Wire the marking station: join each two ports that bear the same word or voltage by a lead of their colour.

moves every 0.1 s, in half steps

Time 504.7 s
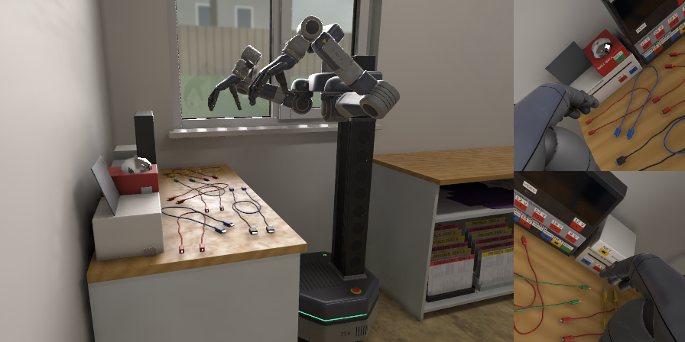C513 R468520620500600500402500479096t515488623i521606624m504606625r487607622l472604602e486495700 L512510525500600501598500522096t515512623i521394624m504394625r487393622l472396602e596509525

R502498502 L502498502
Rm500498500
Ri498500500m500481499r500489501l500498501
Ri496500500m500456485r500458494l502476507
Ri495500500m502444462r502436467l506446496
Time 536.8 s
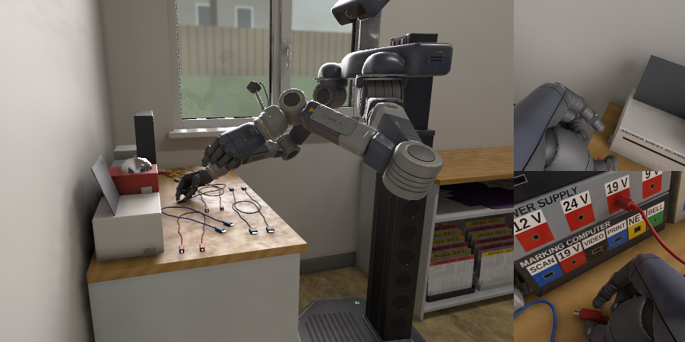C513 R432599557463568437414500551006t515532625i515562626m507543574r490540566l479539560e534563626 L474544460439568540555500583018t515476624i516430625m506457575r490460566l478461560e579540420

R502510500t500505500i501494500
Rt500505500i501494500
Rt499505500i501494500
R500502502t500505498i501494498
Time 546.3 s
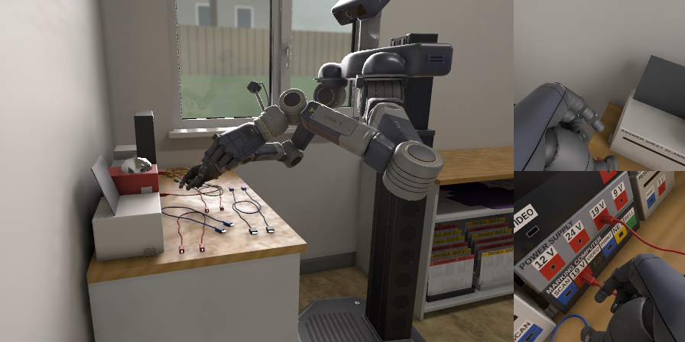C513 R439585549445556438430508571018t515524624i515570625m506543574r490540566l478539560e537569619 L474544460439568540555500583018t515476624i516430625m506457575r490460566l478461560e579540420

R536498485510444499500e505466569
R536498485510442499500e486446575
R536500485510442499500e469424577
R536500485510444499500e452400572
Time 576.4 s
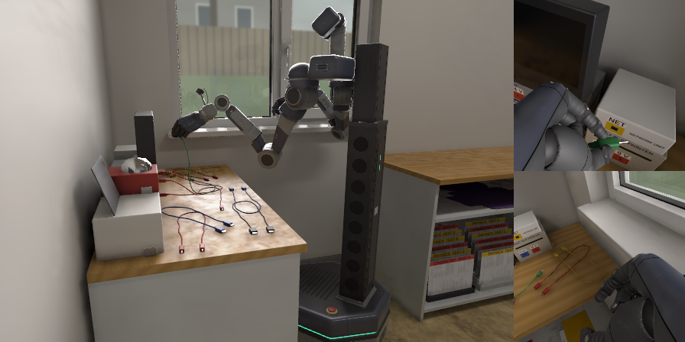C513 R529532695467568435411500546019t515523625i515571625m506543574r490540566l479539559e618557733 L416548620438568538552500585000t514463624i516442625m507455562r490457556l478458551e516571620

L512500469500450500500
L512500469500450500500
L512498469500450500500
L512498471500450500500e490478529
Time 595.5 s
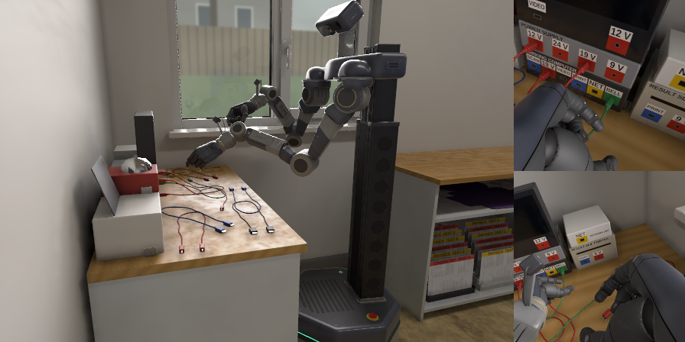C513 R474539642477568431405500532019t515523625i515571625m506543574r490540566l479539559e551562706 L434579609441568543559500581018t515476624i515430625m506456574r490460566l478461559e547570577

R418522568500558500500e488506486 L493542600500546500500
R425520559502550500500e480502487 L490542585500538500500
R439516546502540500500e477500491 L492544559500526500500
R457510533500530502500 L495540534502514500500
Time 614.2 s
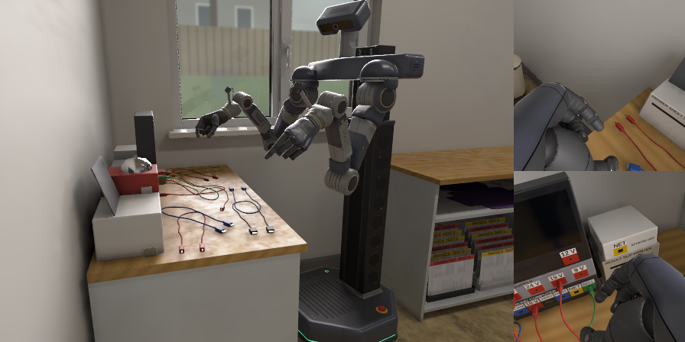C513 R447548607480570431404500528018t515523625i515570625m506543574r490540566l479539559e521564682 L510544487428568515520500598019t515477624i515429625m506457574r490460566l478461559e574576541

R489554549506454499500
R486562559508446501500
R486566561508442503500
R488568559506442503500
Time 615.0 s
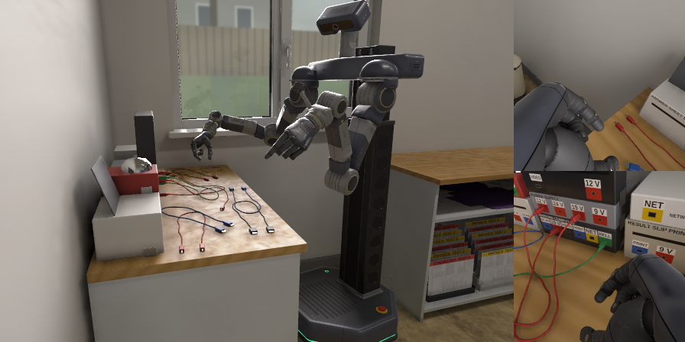C513 R442577633534576445415500448018t515524625i515570625m506543574r490540566l479539559e520557691 L510544487428568515520500598019t515477624i515429625m506457574r490460566l478461559e574576541

R495562540505456505500e450468495
R501560524503470505500e465482489
R505548511502482502500e482496487
R506530503
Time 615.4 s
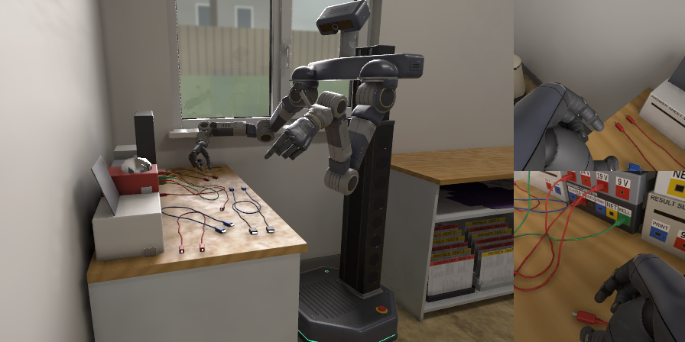C513 R442590639544578457430500428018t515524625i515570625m506543574r490540566l479539559e512553689 L510544488428568515520500598019t515477624i515429625m506457574r490460566l478461559e574576541

R506514499
hold
hold
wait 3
R500498500
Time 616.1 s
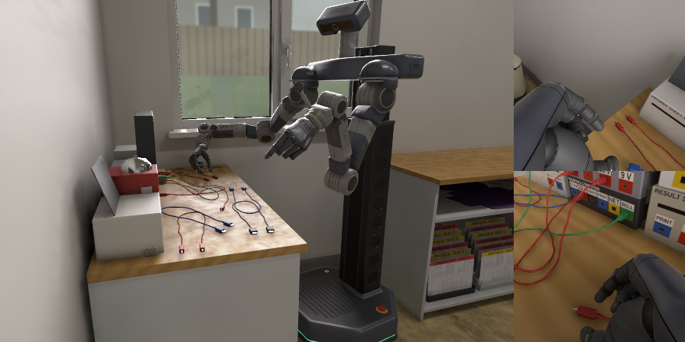C513 R442592639544579457430500428018t515524625i515570625m506543574r490540566l479539559e513554689 L510544488428568515520500598019t515477624i515429625m506457574r490460566l478461559e574576541

hold
hold
hold
R503506490t500506500i500496500
R503516480502500502500
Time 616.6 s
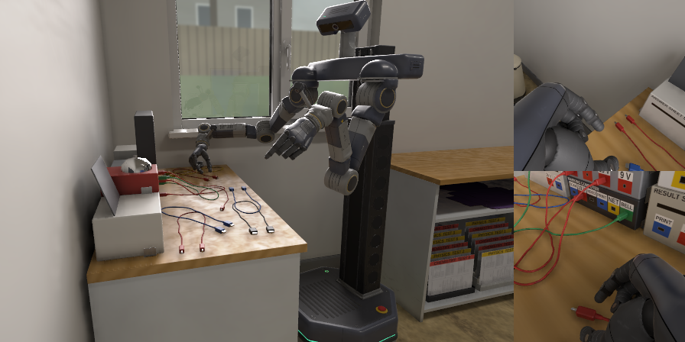C513 R442592638544579457430500428017t515525625i515569625m506543574r490540566l479539559e512554688 L510544488428568515520500598019t515477624i515429625m506457574r490460566l478461559e574576541

R503524478t500506500i500495500
R502526482t500505500i500495500
R501524490t500505500i500495500
R503520496t499505500i500495500
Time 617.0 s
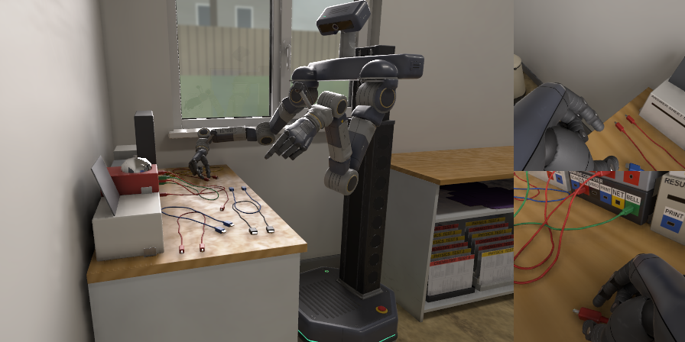C513 R442598635544579458431500428007t516532625i515563625m507543574r490540566l479539559e512556686 L510544487428568515520500598019t515477624i515429625m506457574r490460566l478461559e574576541

R502510498t499505500i500495500
R502502498t499505500i500495500
Rt499506499
Rt499509497i501492498r500500499
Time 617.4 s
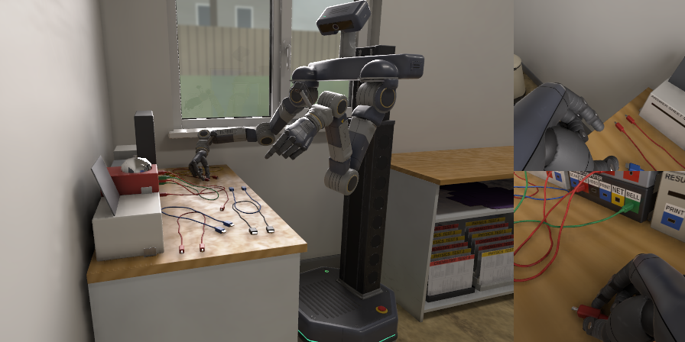C513 R442599635544579457430500428002t516535625i515560626m507543574r490540566l479539559e512556685 L511544488428568515520500598019t515477624i515429625m506457574r490460566l478461559e574576541

Rt501517493i503484493m500500497r500500497l500501498
Rt501524490i504477490l501500497
Ri504479490m500500497r500500497l501500497
R502498500i502478491m500500497r500500497l501501498
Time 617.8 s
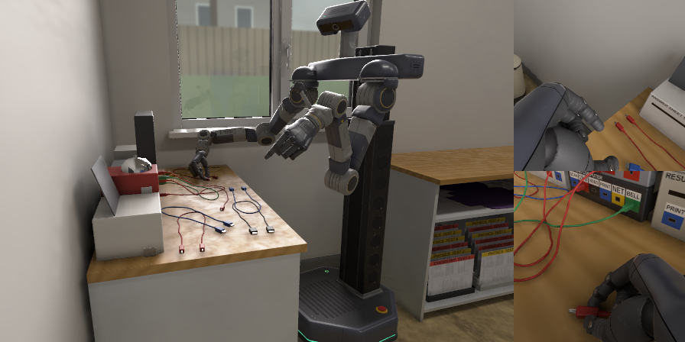C513 R442599635544579457430500428000t516537624i523558626m507543571r490540563l479539557e512556685 L510544487428568515520500598019t515477624i515429625m506457574r490460566l478461559e574576541

R502494500i497478490m500500497r500500497l500500498
R500486502t503523491m500500497r500500497l500500498
R498474502500502502500t504520492i502481492m500500497r500500497l500500498
R494460503500512502500t504513496i500488496m500500497l500501498
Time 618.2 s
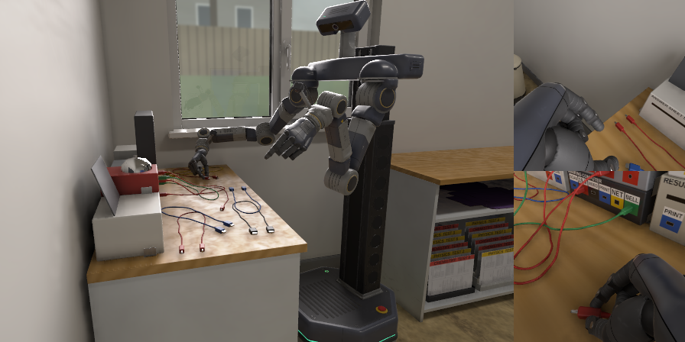C513 R442597635543579457430499428000t515537624i517559625m507543567r490540560l479540554e513556686 L510544487429568515520500598019t515477624i515429625m506457574r490460566l478461559e574576541

R488450502500524500500t504510497i500490497m500500497r500501497l500501498
R482450500500536500500m500500497l500501498e526502518
R478458499500546500500m500501498e534508517
R478464497500550500500t501511496i502489496m500501498r500501499l500501499e535514511
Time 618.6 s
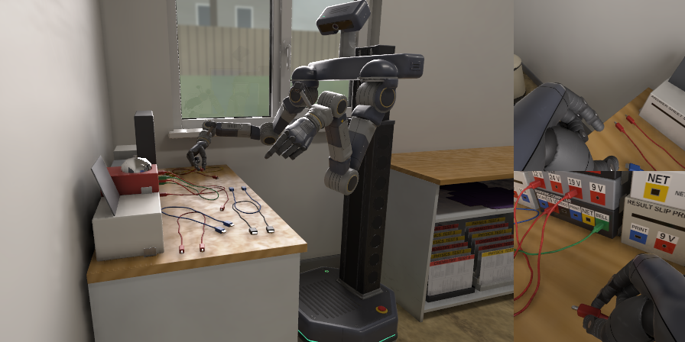C513 R437587635531580448414500449000t517536625i516559626m507544564r490541557l478541552e518557689 L510544487428568514520500598019t515477624i515429625m506457574r490460566l478461559e574576541

R480468497500550500500
R486478498500550500500
R492488501500550500500t500511497r499501499
R494496501500550500500
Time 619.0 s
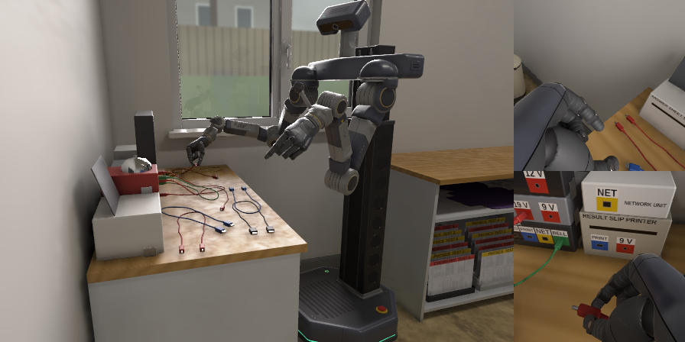C513 R432582634509580440401500484001t517536624i516559626m507545563r490542556l478542551e526562690 L510544487428568515520500598019t515477624i515429625m506457574r490460566l478461559e574576541

R496498501498550500500
R496498499498550500500e527524481
R494498499500550500500
R494498499500548500500
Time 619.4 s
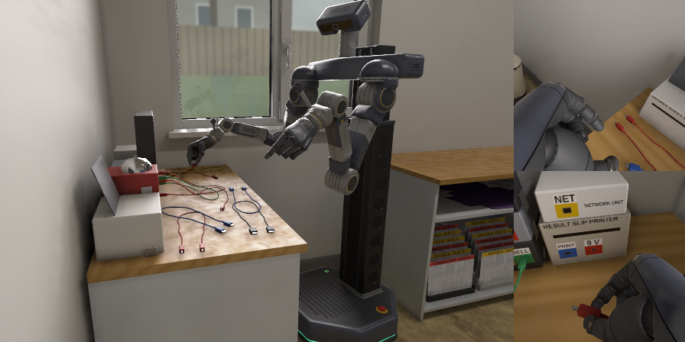C513 R430582635487579441402500522001t517536625i516559625m507545563r490542556l478542551e533568685 L510544487428568515520500598019t515477624i515429625m506457574r490460566l478461559e574576541

R494500499500550500500t501512496i502488496r500501500
R494500499502550500500t501511496i502489496
R496500499502550498500t501513496i502487496
R494498499500550500500t501515495i502485495
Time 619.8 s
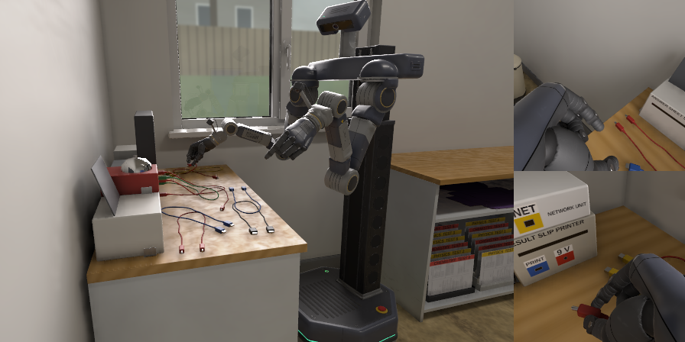C513 R428582635466580450417500556001t517536624i516559626m507545563r490543556l478542551e534573675 L510544487428568515520500598019t515477624i515429625m506457574r490460566l478461559e574576541

R492498499500550500500t501517494i502482493e473504472
R480500495500550500500t501515495i502484494m500501500e450492481
R463500491500552500500t501517494i503482493e428480478
R445498487500552500500t501515495i502485494e405466471
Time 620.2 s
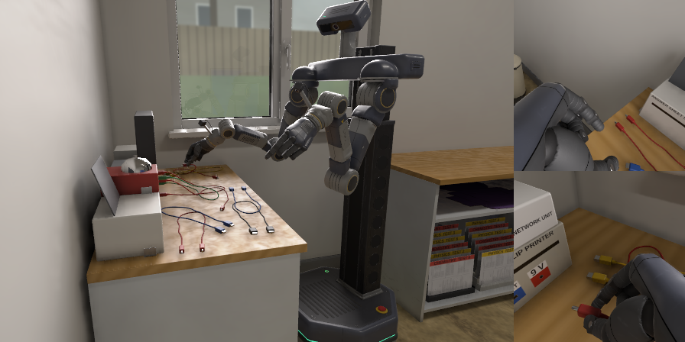C513 R422583634450580465443500582000t517537624i516559626m507545563r490543556l478542551e524572670 L511544487428568515520500598019t515477624i515429625m506457574r490460566l478461559e574576541

R432496481502550500500t501512496i502487495e393452459
R425500476502550500500t501510497i502489497e393444443
R427508474500546502500t501512496i502487496e406442431
R446528481500530502500t501515495i503484494
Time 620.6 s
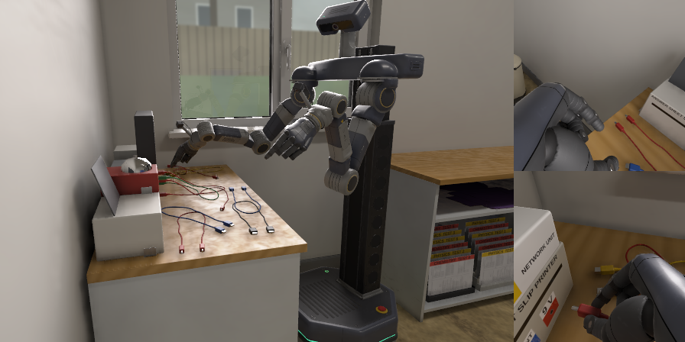C513 R406583630441579486477500597001t517537624i516559626m507545563r490543556l478542551e502561658 L510544487429568515520500598019t515477624i515429625m506457574r490460566l478461559e574576541

R469546490500514500500t501517494i503482493
R484542496t502519493i504480492
R494528499t502521492i504478491
R500512500t502519493i503480492
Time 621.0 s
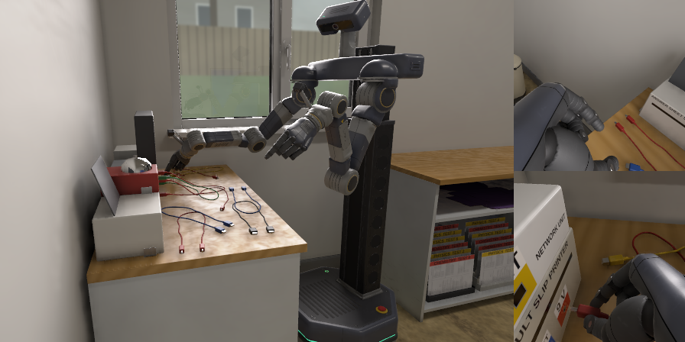C513 R400592629440580490483500599000t517537624i518559626m507545563r490543556l478542551e499559652 L511544487428568515520500598019t515477624i515429625m506457574r490460566l478461559e574576541

R502504500t501512496i500487495
Rt501510497i500489496
hold
Ri501489496
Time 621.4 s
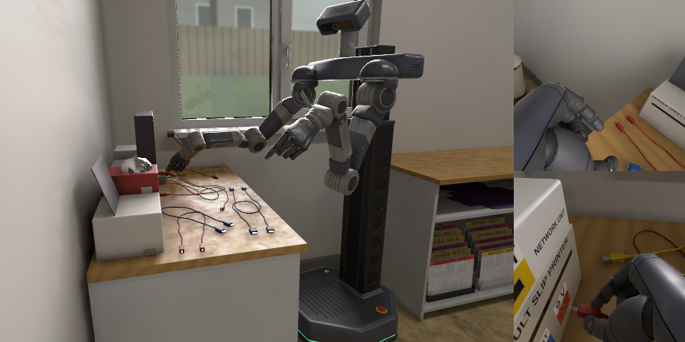C513 R400592628440580490483500599001t516536625i516559626m507545563r490543556l478542551e499559652 L510544487428568515520500598019t515477624i515429625m506457574r490460566l478461559e574576541

R500498502499498504500
R496500501499496506500
R496500499
R494498497
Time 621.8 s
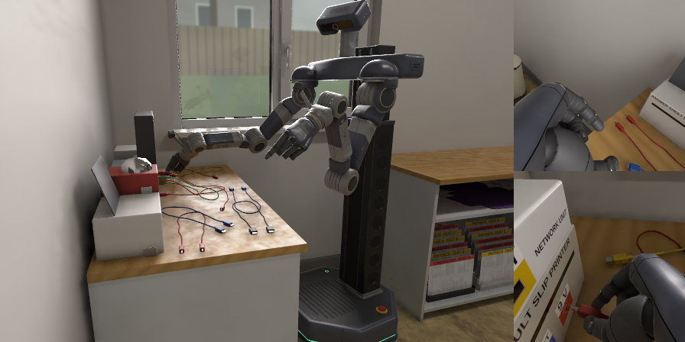C513 R399593629439578488481500598001t516536625i516559625m507545563r490543556l478542551e499560653 L510544487428568515520500598019t515477624i515429625m506457574r490460566l478461559e574576541

R494498497
R494500499
R494500499498502500500
R494498497494504499500
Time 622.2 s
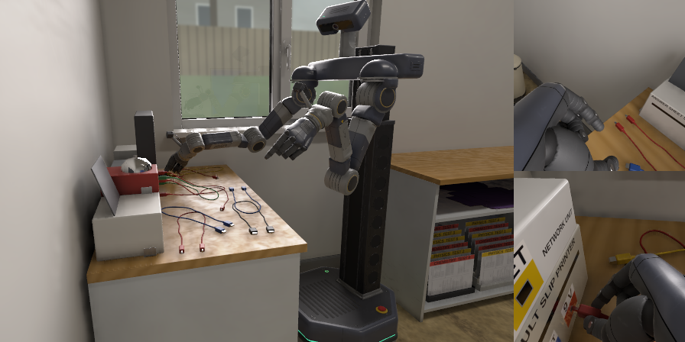C513 R398593628439578489482500598001t516536625i516559625m507545563r490543556l478542551e498558652 L510544487428568515520500598019t515477624i515429625m506457574r490460566l478461559e574576541

R495496495492508499500
R495496495492510499500t503513496i502487496
R493496495494508499500t504515495i503485495
R490496497496504501500t504517494i503483494
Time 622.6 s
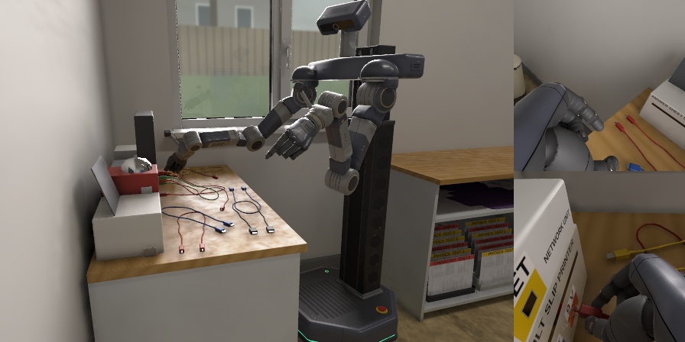C513 R397593627439578488488506599001t515536625i516559626m507545563r490543556l478542551e496557649 L511544487428568515520500598019t515477624i515429625m506457574r490460566l478461559e574576541

Rt504520493i503480492
Rt505521492i504478491
Rt506522491i504477490
hold
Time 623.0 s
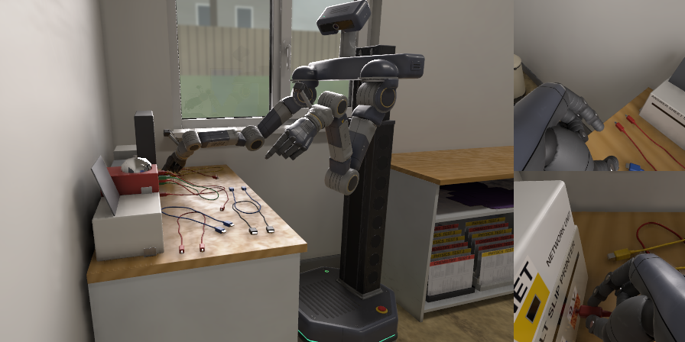C513 R396592628438578488489506599000t514539624i524559626m507545563r490543556l478542551e496556649 L511544487428568515520500598019t515477624i515429625m506457574r490460566l478461559e574576541

Rt507520492i496476488
hold
Rt510519492i499476489
hold
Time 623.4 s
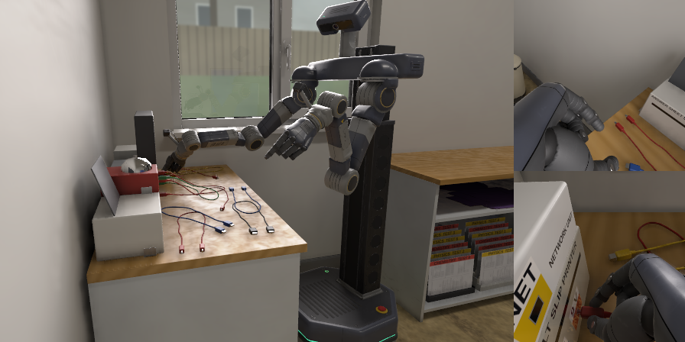C513 R396592627438578488489506599000t513537624i517559625m507545563r490543556l478542551e496556649 L510544487428568515520500598019t515477624i515429625m506457574r490460566l478461559e574576541

Rt511522491i502478490
hold
R500500500t511526489i504475489
R499500494t510535481i500463477
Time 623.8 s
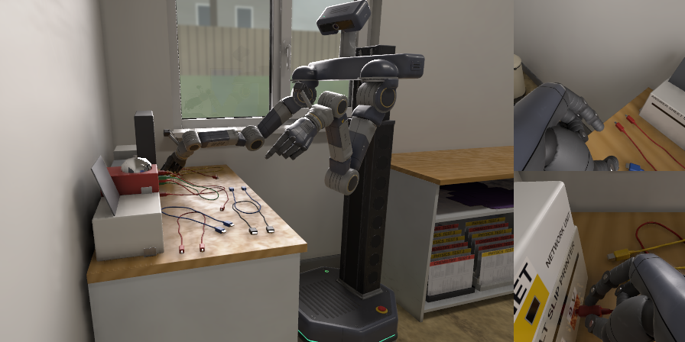C513 R396593628438578488489506599000t515538624i524558626m507545563r490543556l478542551e496556649 L511544488428568515520500598019t515477624i515429625m506457574r490460566l478461559e574576541

R499502490t511536480i501461475
R501502492496504512500i507463478
R501500492493508523500
R496502497486504528500
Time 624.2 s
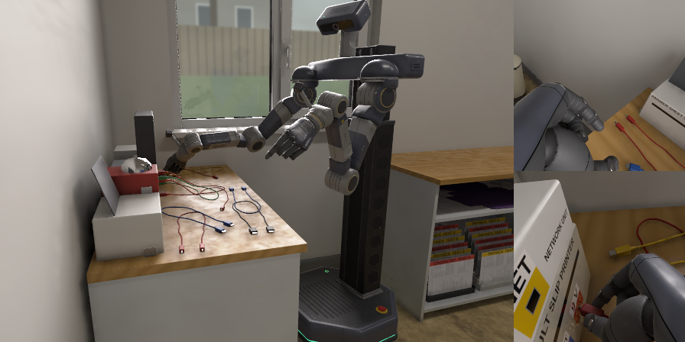C513 R396593626432572488491508599000t517538624i516559625m507545563r490543556l478542551e498558649 L511544487428568515520500598019t515477624i515429625m506457574r490460566l478461559e574576541

R492506503480498530500
R490502497484500528500e516514514
R489498488493508523500e499500494
R485498490492504513500
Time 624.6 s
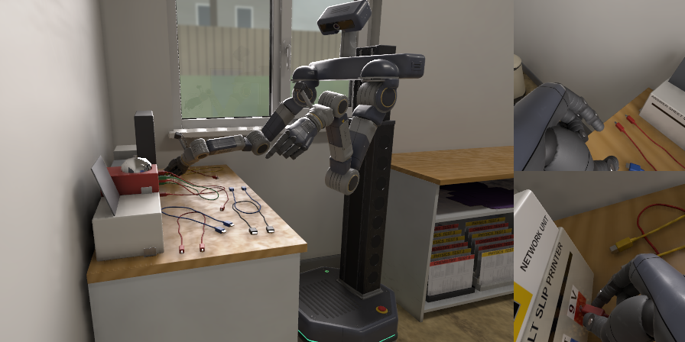C513 R396593626419557484492516598000t518538624i516559625m507545563r490543556l478542551e502562651 L511544488428568515520500598019t515477624i515429625m506457574r490460566l478461559e574576541

R480498495489496505500t502537479
R478496495
R479494491498502502500
R480494487
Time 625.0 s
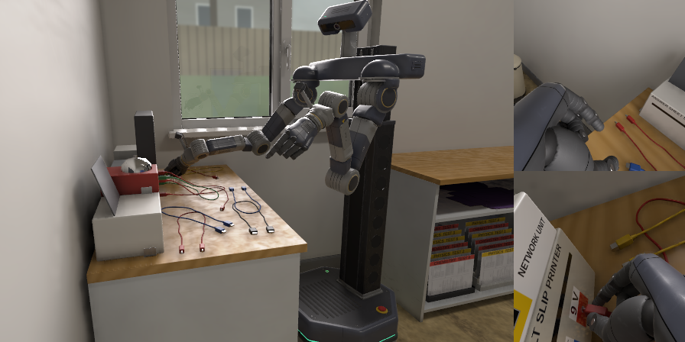C513 R395593626419556483493520598000t514541622i515562626m507545563r490543556l478542551e502562651 L511544488428568515520500598019t515477624i515429625m506457574r490460566l478461559e574576541

hold
Rt508531483i509457477
hold
R489498492t507523488i507462483
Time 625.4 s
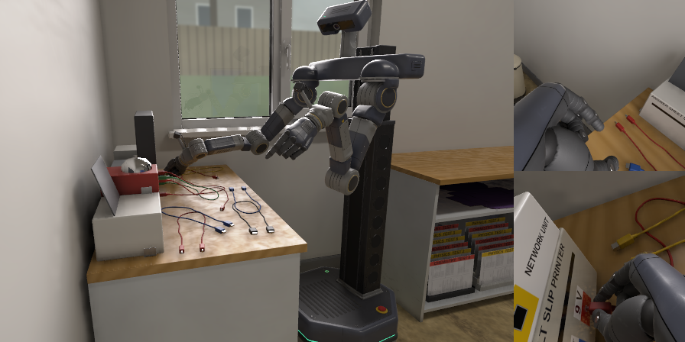C513 R394593625419556483494520598000t511546621i515566626m507545563r490543556l478542551e501561650 L511544487428568515520500598019t515477624i515429625m506457574r490460566l478461559e574576541

R494498497500498502500t503509496i503484496
R500498500500500502500t500499500i500500499
R500498500t500498500i499502500
Rt500497500i499502500
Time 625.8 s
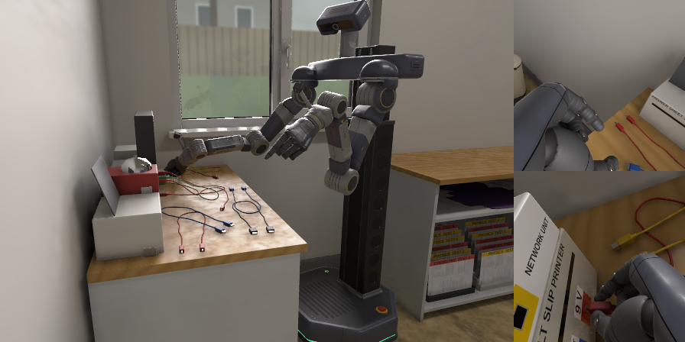C513 R394593625418555484494520598000t511544621i514569626m507545563r490543556l478542551e501562650 L510544487428568515520500598019t515477624i515429625m506457574r490460566l478461559e574576541

R502498500t500497500i500501500
hold
R504498503500498500500
R504500503502496502500
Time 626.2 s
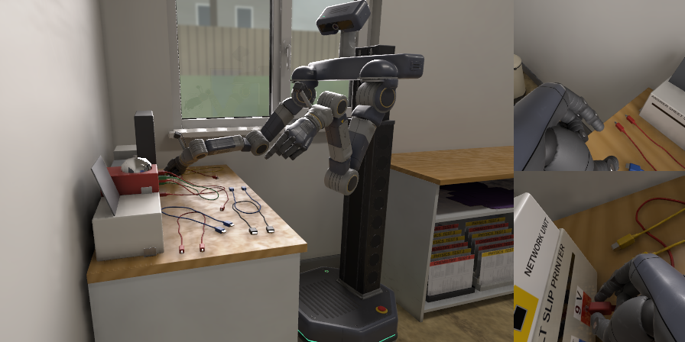C513 R394593626418555483493520598001t511542621i514570626m507545563r490543556l478542551e502562651 L510544487428568515520500598019t515477624i515429625m506457574r490460566l478461559e574576541

R507502505507492505500t501495501i500498500m500499502r500499502l500499501
R511504510511490510500t502492502i500495499m500498506l501498503
R513506512511488510500t503491503m500498507r500498508l501498505
R513504510511488510500i501496499m500499507r500499506
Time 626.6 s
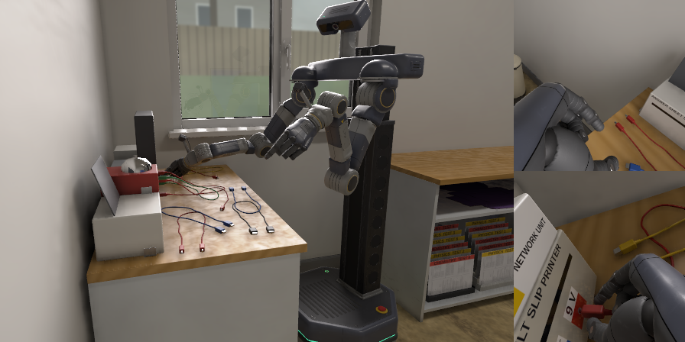C513 R396594627417552480484512598006t513534623i515566626m507543569r490541561l479539555e506565654 L511544487428568515520500598019t515477624i515429625m506457574r490460566l478461559e574576541

R507502505507492507500t502496502r500499503
Ri500498500m499501503r500500502l500500502
Rm499500502r500500502
R502498500m500500502l500500502
Rt500504500i500497500m500500502r500500502l500500502
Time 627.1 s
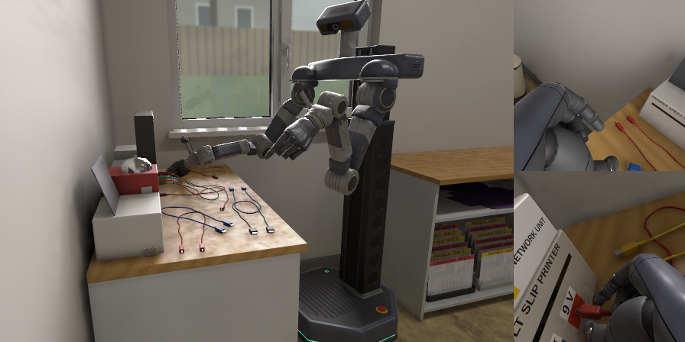C513 R397594628416550479482509598008t515531625i515564625m506543573r490541565l478539558e508567656 L510544487428568515520500598019t515477624i515429625m506457574r490460566l478461559e574576541

R501498504490496497500t500506500i500495500
R499498506481492493500i500495500
R499496506484494496500t500506500i500499500l501500501
Rt501507498i501493498
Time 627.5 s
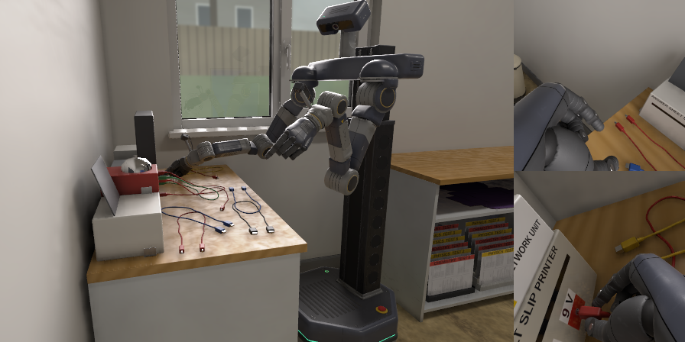C513 R397594628418551472479519596002t514535625i515561626m506543574r490541566l478539559e509567658 L511544487428568515520500598019t515477624i515429625m506457574r490460566l478461559e574576541

Rt503523491i504477491m500500498r500500498l501500498
Rt505535482i507464482m500500497r500500497
Rt506539478i508461477m500500497
Rm500500497r500500497l501500497
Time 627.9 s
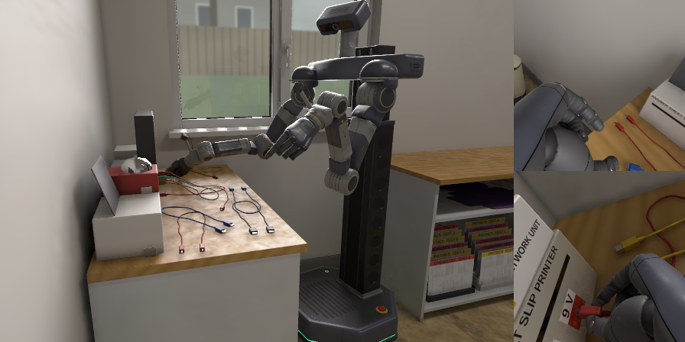C513 R396594628419551472478519596000t514538624i516559626m506544572r490541564l479539557e510567658 L510544487428568515520500598019t515477624i515429625m506457574r490460566l478461559e574576541

R500498500498494502500m500500497r500500497
R496496497494490501500m500500497
R495494495492496499500i508461477m500500497r500500497l500500498
R493492491492504497500
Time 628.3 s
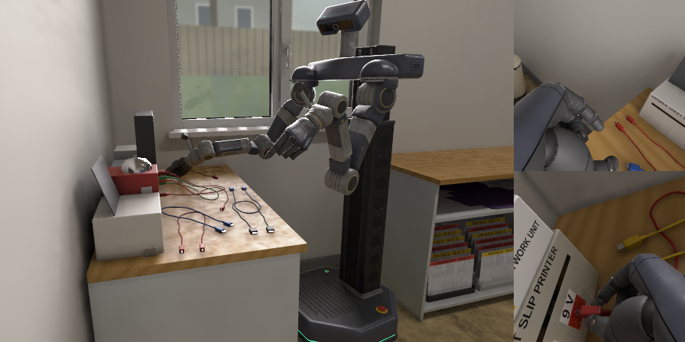C513 R396594628420550467476523594000t513539624i516560626m506544568r490540561l479539555e510568659 L511544488428568515520500598019t515477624i515429625m506457574r490460566l478461559e574576541

R489494490490504497500m500500497r500501497l500500498
R487496494486500498500e485488504
R485494490488502498500m500500497r500501498l500501498
R484492482492508497500
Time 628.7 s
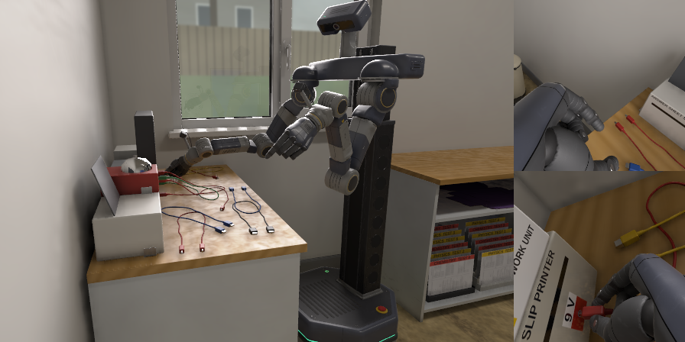C513 R395594628420550466480531593000t510540623i515560626m506544565r490541558l479540553e508566659 L511544488428568515520500598019t515477624i515429625m506457574r490460566l478461559e574576541

R484492482494506499500
R482496485494500501500m500501498r499501499l500501499
R484496488496496501500
R485496488498496502500
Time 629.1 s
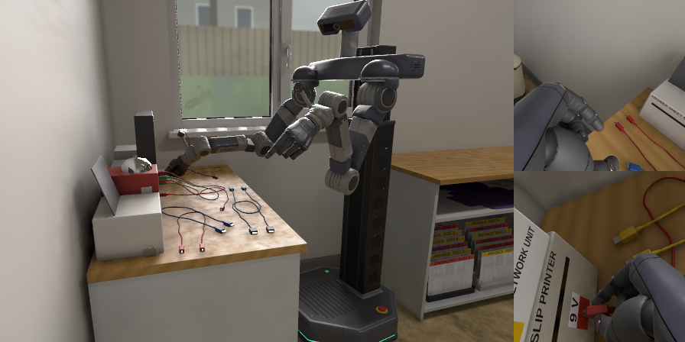C513 R395593628420550468484534593000t507543621i516562626m507545563r490542557l478541551e506565657 L511544488428568515520500598019t515477624i515429625m506457574r490460566l478461559e574576541

hold
hold
R488494486
R488492484
R487492480501502504500
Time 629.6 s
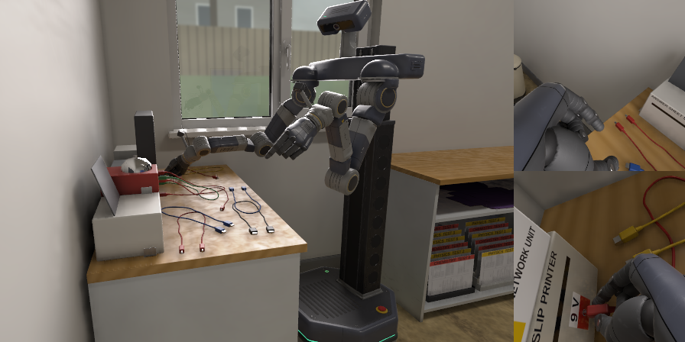C513 R394593627420550468485535593000t506544621i515562626m507545562r490542557l478541551e506565657 L511544488428568515520500598019t515477624i515429625m506457574r490460566l478461559e574576541

R487490478503504505500t513532482r500501499l500501500
R484494484499498504500
R483498490495494505500
R486496486499500506500
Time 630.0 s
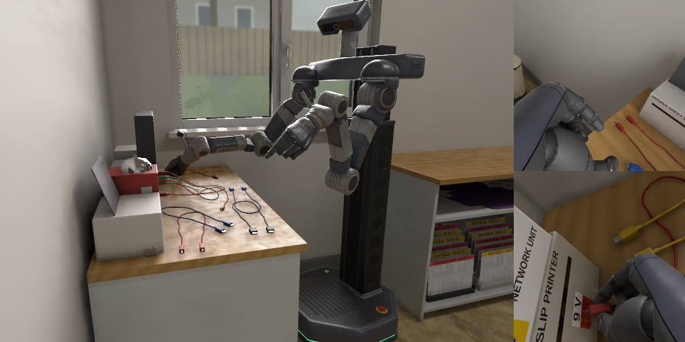C513 R394593627418549470487535593000t504546620i515563626m507545562r490543556l478542551e505564656 L511544487428568515520500598019t515477624i515429625m506457574r490460566l478461559e574576541

R487494480505508505500
R485494480
R482494483499496504500
R484496488
